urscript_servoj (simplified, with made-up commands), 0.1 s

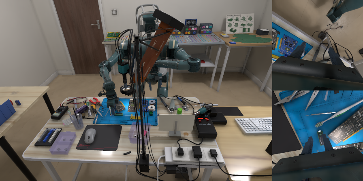R joints 81 16 -79 50 79 -90 -67, 612 -150 50, 0 1 -100, -99 -17 0, 33. L joints 91 30 -97 137 78 -94 141, 298 99 74, 18 11 -98, -55 83 0, 77. Torso joints 267. Base. Camera 1395 255 771, -81 -24 -54, -25 97 -6
right: servoj([1.4159, 0.2874, -1.3847, 0.8729, 1.3779, -1.5794, -1.1722])
right: rq_move(179)
left: servoj([1.5915, 0.5256, -1.6896, 2.3870, 1.3677, -1.6436, 2.4524])
left: rq_move(76)
set_torso([0.267])
set_base([0.000, 0.000, 0.0000])

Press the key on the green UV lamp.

right: servoj([1.3987, 0.2388, -1.3877, 0.7723, 1.3643, -1.5451, -1.2126])
set_base([0.000, 0.000, -0.0001])
